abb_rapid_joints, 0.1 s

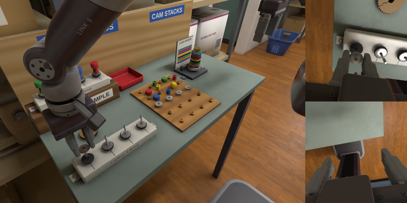R joints -6 8 17 129 0 27 6, 331 -159 212, 0 0 -100, 0 -100 0, 94. L joints 47 57 16 62 0 47 -47, 412 563 90, -1 0 -100, -2 -100 0, 27. Torso joints 830. Base. Camera 87 637 454, 58 -53 -62, -67 -74 1
T_ROB_R: MoveAbsJ [-6.1,7.7,16.6,128.8,0.0,26.9,6.1], vmax, fine, tool0;
T_ROB_R: g_MoveTo 94.0;
T_ROB_L: MoveAbsJ [46.6,56.5,15.6,61.7,-0.4,46.6,-47.3], vmax, fine, tool0;
T_ROB_L: g_MoveTo 26.9;
Set_torso [830.1];
Set_base [0.0,0.0,0.0];

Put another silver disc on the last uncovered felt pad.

T_ROB_L: MoveAbsJ [46.5,57.3,15.7,61.3,-0.4,46.1,-47.2], vmax, fine, tool0;
T_ROB_L: g_MoveTo 20.2;
Set_base [-0.2,-0.1,0.0];
